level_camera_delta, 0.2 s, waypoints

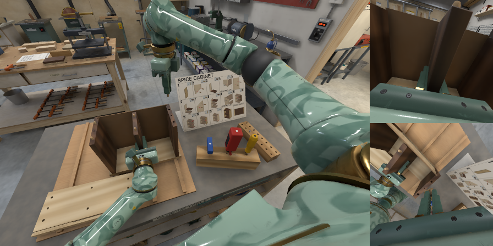R -63 279 452, 0 100 -1, 24 1 97, 6. L -186 477 373, -29 10 95, 96 0 29, 16. Base. Head -30 45. Camera 1480, 0 71 71, 100 0 0

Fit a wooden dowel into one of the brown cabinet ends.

R500500500500500500494 L501498498501500500484 B500500500 E501500
